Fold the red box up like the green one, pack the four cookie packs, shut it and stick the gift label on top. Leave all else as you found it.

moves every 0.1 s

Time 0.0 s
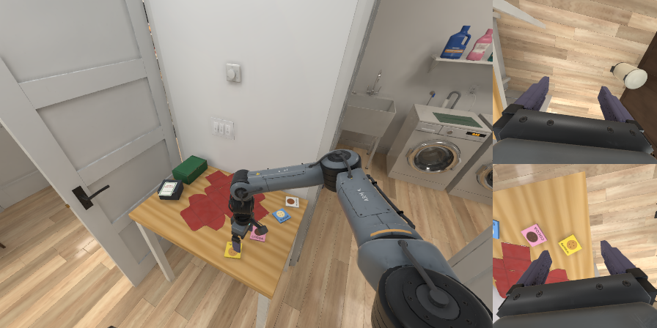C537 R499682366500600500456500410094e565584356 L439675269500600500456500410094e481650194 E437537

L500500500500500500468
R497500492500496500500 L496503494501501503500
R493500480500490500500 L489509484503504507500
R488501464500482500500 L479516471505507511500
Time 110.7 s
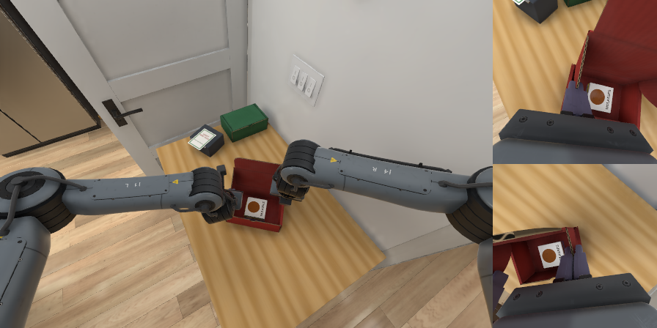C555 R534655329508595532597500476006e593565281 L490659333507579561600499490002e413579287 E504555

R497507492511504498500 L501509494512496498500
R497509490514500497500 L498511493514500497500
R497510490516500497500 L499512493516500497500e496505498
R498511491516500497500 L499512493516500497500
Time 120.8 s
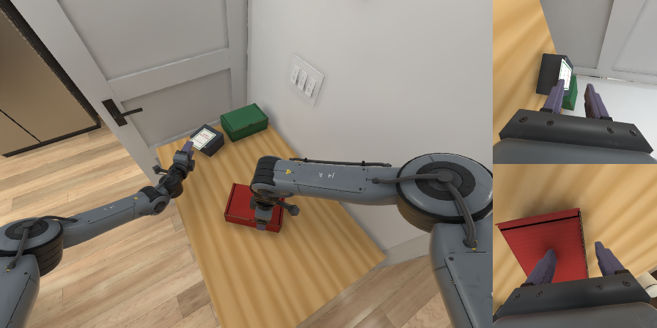C555 R517673316500600500482500402074e572565285 L442662389508521597514403520040e398602272 E504555

R500474499
R502465503500500501460
R511470515501500506460
R519480526502500511460
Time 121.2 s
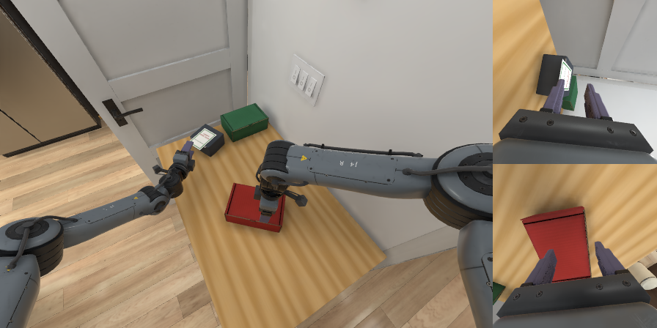C555 R520660320494600501482500402074e578558284 L442663389508521597514403520040e398602273 E504555

R522486527502500509500
R518489522501500505500 L501500500
R509494513500500503467
R503499505500500501500
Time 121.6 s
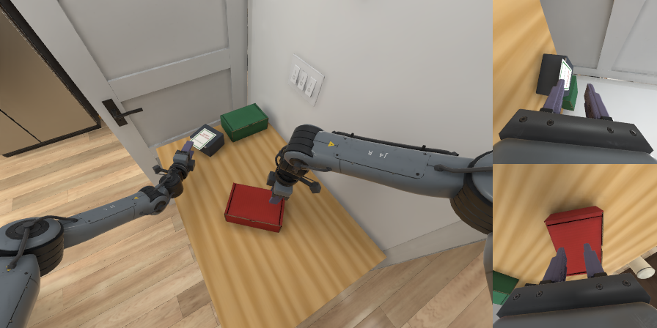C555 R526656328486599502482500402034e587557282 L442662389508521597514403520040e398602273 E504555

hold
hold
R500500499
hold
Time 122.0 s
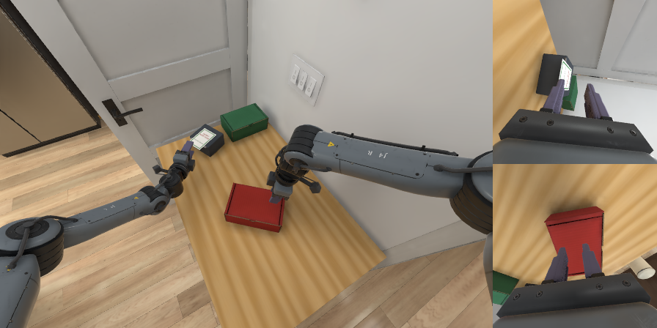C555 R526656328486599502482500402030e587557282 L442663389508521597514403520040e398602273 E504555

hold
hold
L500511504500500500490
L501521508
L502522511
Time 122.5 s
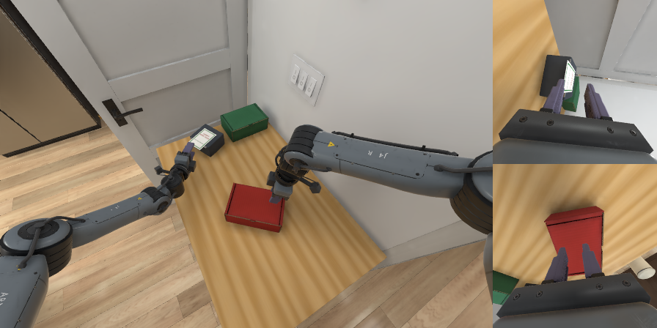C555 R526656328486599502482500402030e587557282 L442667390508521597514403520040e402605273 E504555

L502518515
L501512517
L502508516
L501505514
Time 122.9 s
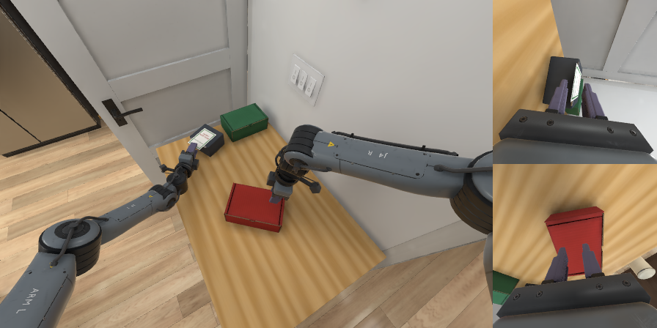C555 R526656328486599502482500402030e587557282 L443673397508521598514403519030e413611275 E504555

L501503511
L500501506
L500501502
hold
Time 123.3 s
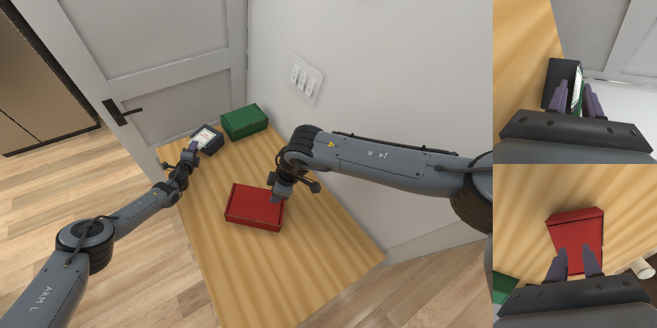C555 R526656328486599502482500402030e587557282 L443674401508521597514403520030e418613276 E504555

L500500500500500500470
hold
L500500501
hold
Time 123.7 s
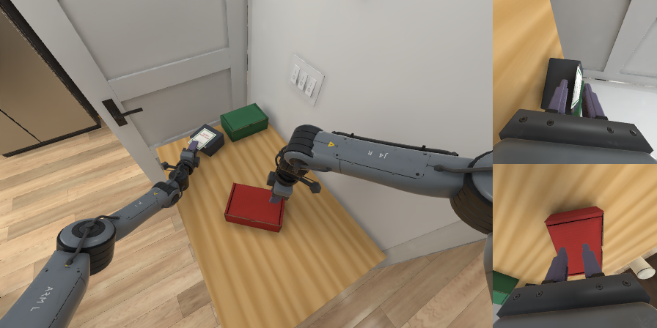C555 R526656328486599502482500402030e587557282 L443674401508521597514403520023e418613276 E504555

hold
hold
hold
hold
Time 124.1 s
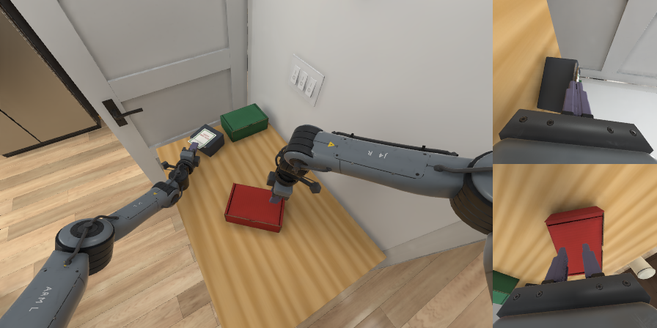C555 R526656328486599503482500402030e587557282 L443672401508519598513402518000e417613276 E504555

hold
hold
hold
L499506499
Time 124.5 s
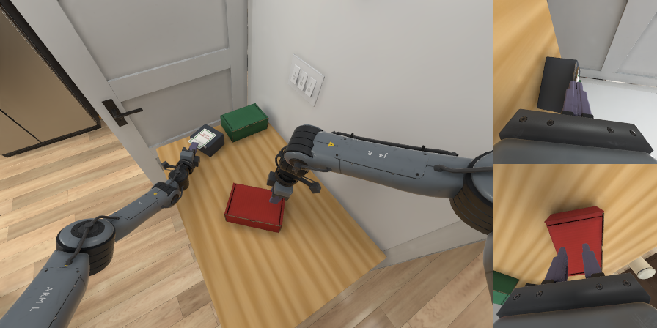C555 R526656328486599502482500402030e587557282 L443672401509519598513402518000e418613276 E504555

L498505498
L497502496
L495496493
L491486488
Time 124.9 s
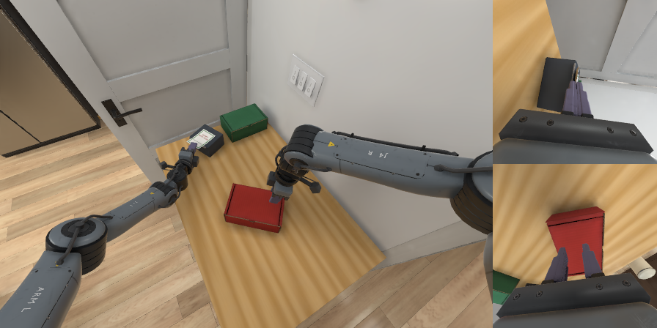C555 R526656328486599502482500402030e587557282 L442671399508521598514403519000e414611276 E504555

L489476486
L492465491e465472498
L496462495
L499475497
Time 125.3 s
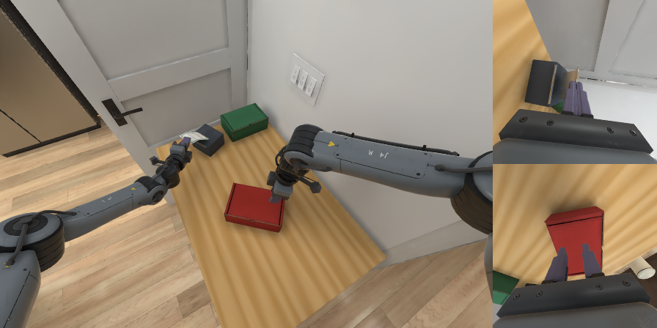C555 R526656328486599502482500402030e587557282 L439656395508521598514403519000e399600274 E504555

L500492499
hold
hold
hold
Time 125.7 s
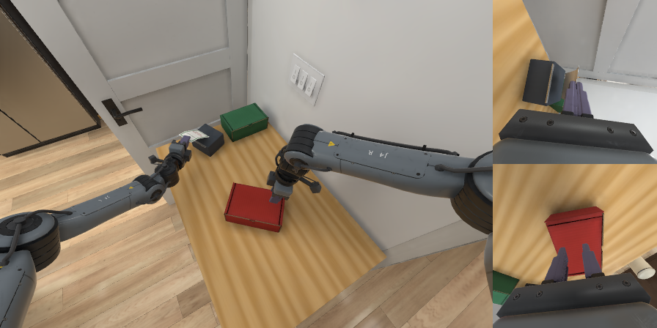C555 R526656328486599502482500402030e587557282 L439656395508521597514403520000e398599274 E504555

hold
L512492489497503501500
L524485477494508503500
L527488472492513505500
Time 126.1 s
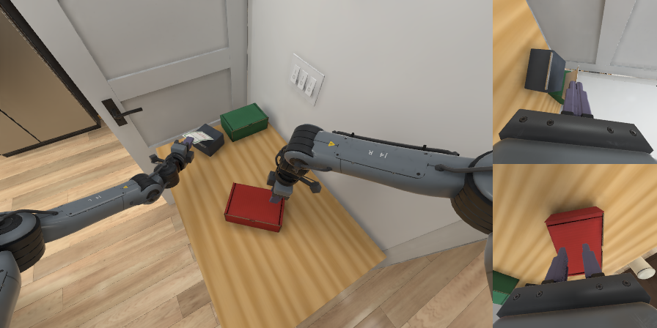C555 R526656328486599502482500402030e587557282 L446652389515527595519405524000e393595273 E504555

L528498471490516505500
L529502472490519505500e487480496
L528502473492520505500
L526502475493520503500
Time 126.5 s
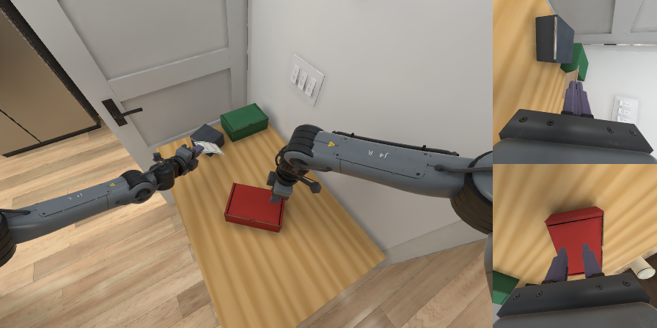C555 R526656328486599502482500402030e587557282 L458652377537541583533410529000e387587270 E504555

L525503475494521502500
L525501475496522501500
L524501475498522500500
L524500475500521499500
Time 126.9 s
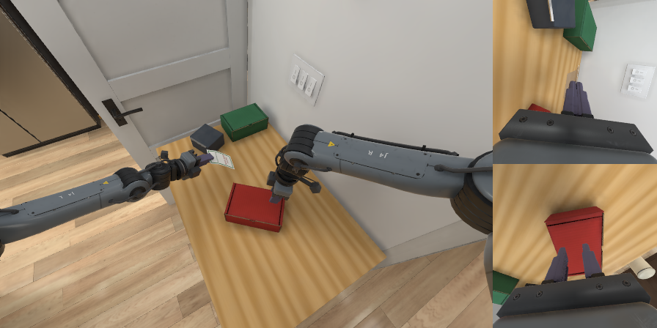C555 R526656328486599502482500402030e587557282 L469652366562545565542412520000e385584269 E504555

L524500474501521497500
L525499474502521496500e503500503
Re498497500 L527499472503520495500e505502504
L530497470505520493500e506507503
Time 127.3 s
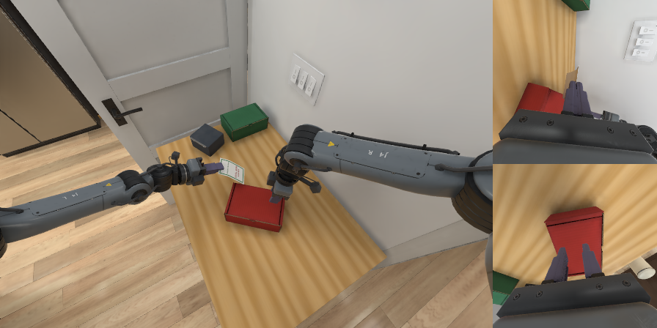C555 R526656328486599502482500402030e587556282 L481652354581538544540409504000e386584270 E504555

L532498466505518492500e507510503
L536499462504512494500
L539500458502506497500
L536504462
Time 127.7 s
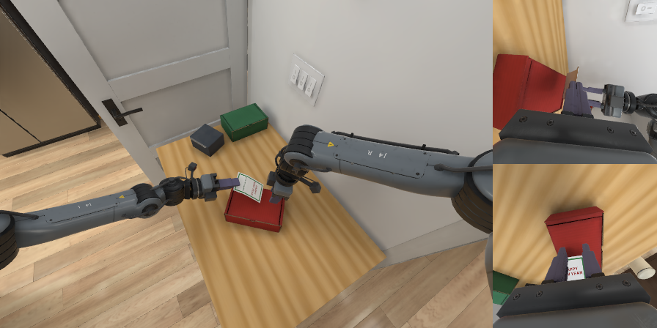C555 R526656328486599502482500402030e587556282 L498652337590530533533406493000e388588271 E504555

L529509469
L516516482
R499502500 L504521495
R494512501500501500500 L495523502e507510502
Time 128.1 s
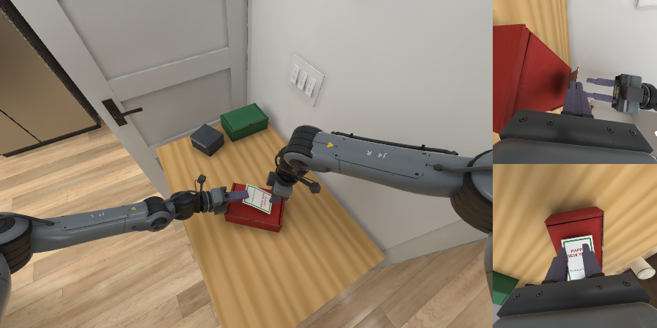C555 R526657328486599503482500402030e587556282 L503659331590530533533406493000e391593271 E504555

R490522500 L492520502
R488527499500501500500 L492518501
R488526500 L494516501
R493522500500501500500 L496513501
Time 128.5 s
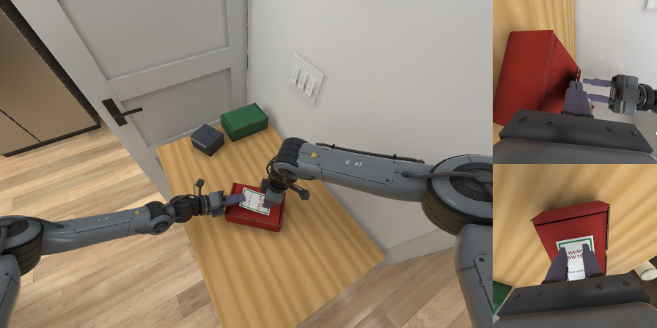C555 R521668328486599502480500402030e582563284 L500667332590530533533406493000e393597271 E504555

R497517500 L497508501
R500512500 L499504501
R500509500 L500501500
R500506501
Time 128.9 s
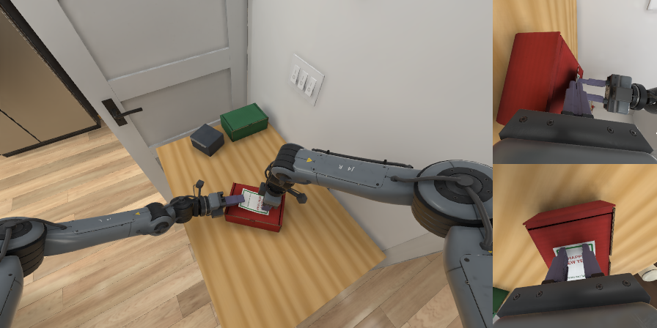C555 R521673328486599502480500402029e580567284 L500669332590530533533406493000e393598271 E504555

R500505500
hold
hold
L500500499500500500514
